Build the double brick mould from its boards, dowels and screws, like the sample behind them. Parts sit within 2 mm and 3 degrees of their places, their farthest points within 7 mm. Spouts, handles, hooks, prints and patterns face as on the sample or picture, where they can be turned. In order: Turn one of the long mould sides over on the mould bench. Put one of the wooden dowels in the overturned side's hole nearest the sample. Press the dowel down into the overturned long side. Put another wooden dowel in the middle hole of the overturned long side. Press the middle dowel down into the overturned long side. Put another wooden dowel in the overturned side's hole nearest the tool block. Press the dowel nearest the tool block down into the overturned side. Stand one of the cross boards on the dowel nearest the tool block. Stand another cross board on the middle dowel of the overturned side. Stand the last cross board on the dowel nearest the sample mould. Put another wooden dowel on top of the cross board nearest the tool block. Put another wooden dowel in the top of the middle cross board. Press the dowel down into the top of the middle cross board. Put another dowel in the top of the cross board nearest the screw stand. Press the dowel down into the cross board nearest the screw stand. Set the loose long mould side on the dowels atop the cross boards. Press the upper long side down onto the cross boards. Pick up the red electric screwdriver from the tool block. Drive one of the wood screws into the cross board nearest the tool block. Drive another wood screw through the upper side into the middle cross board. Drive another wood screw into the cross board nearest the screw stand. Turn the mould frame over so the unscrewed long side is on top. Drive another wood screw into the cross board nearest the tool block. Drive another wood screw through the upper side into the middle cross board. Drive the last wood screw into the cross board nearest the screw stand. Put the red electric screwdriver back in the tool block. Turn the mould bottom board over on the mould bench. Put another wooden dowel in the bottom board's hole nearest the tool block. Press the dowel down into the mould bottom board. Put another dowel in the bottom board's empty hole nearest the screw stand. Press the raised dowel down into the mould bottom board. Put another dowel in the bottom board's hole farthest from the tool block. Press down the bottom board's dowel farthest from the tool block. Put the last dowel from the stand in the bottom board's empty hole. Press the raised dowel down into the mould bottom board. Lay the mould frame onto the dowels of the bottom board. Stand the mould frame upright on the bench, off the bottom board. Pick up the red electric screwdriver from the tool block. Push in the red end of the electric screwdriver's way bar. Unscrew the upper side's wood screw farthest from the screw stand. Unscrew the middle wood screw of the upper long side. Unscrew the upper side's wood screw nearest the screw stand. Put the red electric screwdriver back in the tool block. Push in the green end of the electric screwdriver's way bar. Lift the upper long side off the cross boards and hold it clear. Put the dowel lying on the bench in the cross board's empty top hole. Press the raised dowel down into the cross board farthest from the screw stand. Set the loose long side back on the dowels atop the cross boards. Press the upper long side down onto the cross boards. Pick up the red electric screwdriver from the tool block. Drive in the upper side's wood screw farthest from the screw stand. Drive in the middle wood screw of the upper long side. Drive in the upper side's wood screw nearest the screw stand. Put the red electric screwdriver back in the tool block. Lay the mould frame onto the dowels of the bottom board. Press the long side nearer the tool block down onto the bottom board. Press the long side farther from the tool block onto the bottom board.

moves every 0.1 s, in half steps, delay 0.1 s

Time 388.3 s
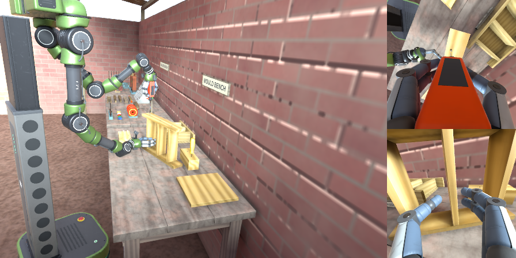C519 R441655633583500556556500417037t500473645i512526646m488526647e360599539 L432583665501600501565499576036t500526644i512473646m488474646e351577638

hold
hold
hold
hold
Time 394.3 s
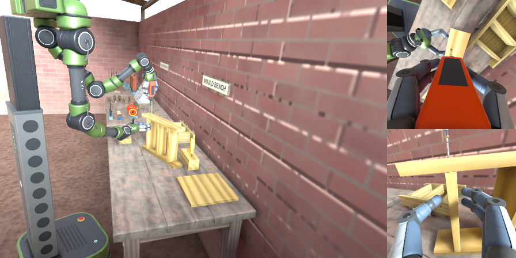C519 R429638663576499565565500424037t500473645i512526646m488526647e364600543 L433583665500600500565500576036t500526644i512473646m488474646e352577638

L496504500
hold
hold
hold
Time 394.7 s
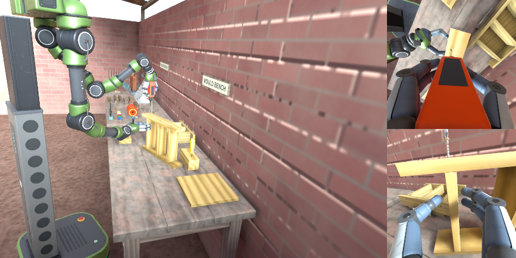C519 R429638663576499565565500424037t500473645i512526646m488526647e364600543 L432583665500600500565499576036t500526644i512473646m488474646e351577638

Rt500504500i500495500m500494500
hold
Rt500504500i500495500
Rt500504500i500495500m500494499
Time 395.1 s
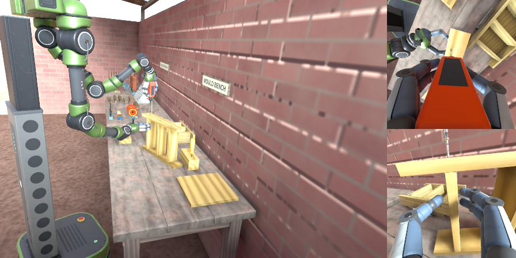C519 R429638663576499565565500424029t500476645i512522647m488522647e364600543 L432583665500600500565500576036t500526644i512473646m488474646e351577638

Rt500504500i500495500m500494499
Rt500504500i500495500m500494500
Rt500504500i500495500m500499500 L498500498
Rt500504500i500499500m500501500
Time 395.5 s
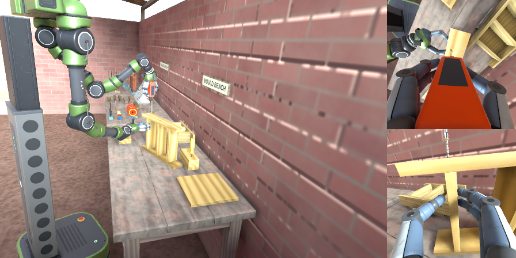C519 R429638663576499565565500424020t500481645i512517647m488517647e364600543 L432583665500600500565500576036t500526644i512473646m488474646e351577638

Rt500504501i500501500
R498502500t500504501
R498504500t500505500
R496506500500504502500t500506500
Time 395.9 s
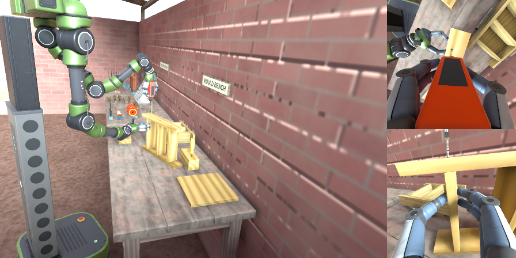C519 R429639663576499565565500424017t500485646i512518647m488518647e365600543 L432583665500600500565500576036t500526644i512473646m488474646e351577638

R496506502500508502500t500508496i500493498m500494498
R494506502500510500500t500520490i500483494m500484494
R494504502500510500500t500529481i500473488m500474488
R494504502498510500500t500529481i500472487m500473488
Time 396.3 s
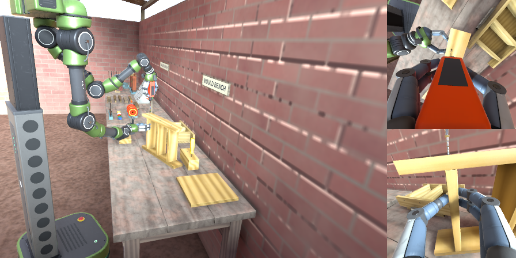C519 R429639663578499562562500422013t500488645i512518647m488518646e365600544 L432583665500600500565500576036t500526644i512473646m488474646e351577638

R494504502498510500500i500472487m500473488
Rt500528483m500472487
R494504500t500527483i500471486
hold
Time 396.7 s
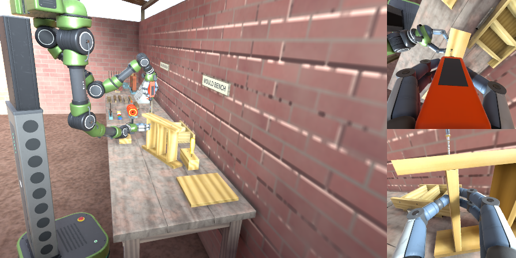C519 R429639663582499558558500418011t500490644i512518647m488518646e365600545 L432583665500600501565500576036t500526644i512473646m488474646e351577638

hold
hold
hold
hold
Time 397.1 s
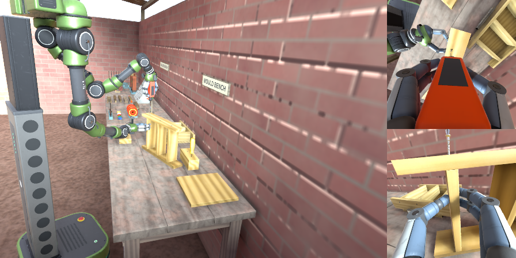C519 R429639664582499558558500418011t500490644i512518647m488518646e365600545 L433583664500600501565500576036t500526644i512473646m488474646e351577638

hold
L496498502
L496496502
Rt500526484
L498496500500500498500
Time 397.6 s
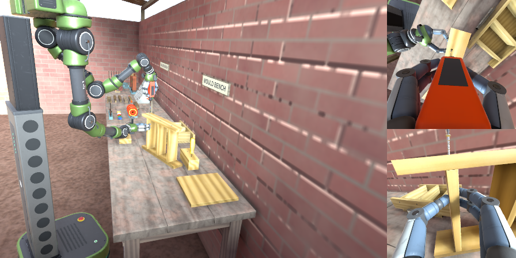C519 R429639664582499558558500418011t500490644i512518647m488518646e365600545 L432583665500600500565500576036t500526644i512473646m488474646e351577638

hold
hold
L496496500
hold
